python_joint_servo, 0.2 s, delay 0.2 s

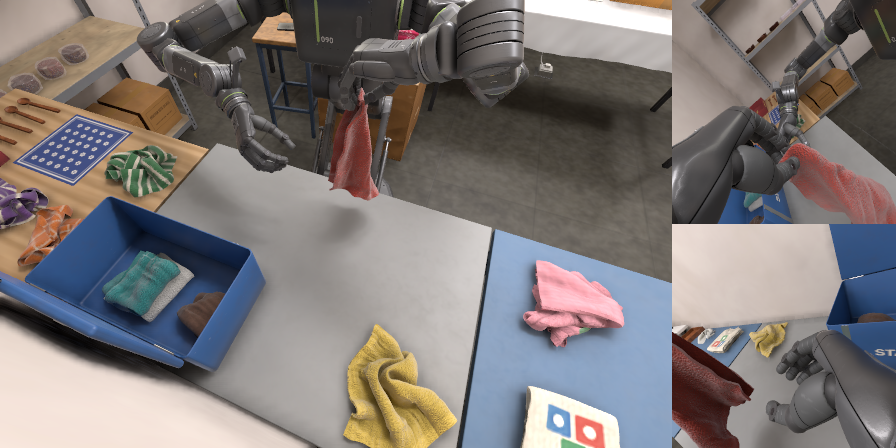R joints 72 50 -71 116 55 -32 97, 501 -24 1021, 0 88 -47, 100 0 0, 34, tips 15 22 125, 21 71 125, 4 72 126, -12 72 122, -27 74 109. L joints 94 28 -47 59 124 -106 -56, 498 138 1181, -11 -32 -94, 29 90 -33, 0, tips 22 -43 122, 20 -61 126, 4 -56 124, -12 -52 121, -28 -55 109. Torso joints 263. Base. Camera 965 214 1514, -53 -14 -84, -25 97 0
right.servo_j([1.250, 0.870, -1.232, 2.024, 0.954, -0.566, 1.698])
right.gripper.move(0.034)
right.move_thumb(0.015, 0.022, 0.125)
right.move_index(0.021, 0.071, 0.125)
right.move_middle(0.004, 0.072, 0.126)
right.move_ring(-0.012, 0.072, 0.122)
right.move_little(-0.027, 0.074, 0.109)
left.servo_j([1.647, 0.493, -0.812, 1.027, 2.169, -1.858, -0.985])
left.gripper.move(0.000)
left.move_thumb(0.022, -0.043, 0.122)
left.move_index(0.020, -0.061, 0.126)
left.move_middle(0.004, -0.056, 0.124)
left.move_ring(-0.012, -0.052, 0.121)
left.move_little(-0.028, -0.055, 0.109)
torso.move(0.263)
base.move(0.000, 0.000, 0.000)

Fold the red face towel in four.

right.move_index(0.021, 0.071, 0.126)
left.servo_j([1.664, 0.437, -0.811, 0.943, 2.185, -1.942, -1.066])
left.move_thumb(0.017, -0.055, 0.117)
left.move_index(0.020, -0.048, 0.122)
left.move_middle(0.004, -0.053, 0.123)
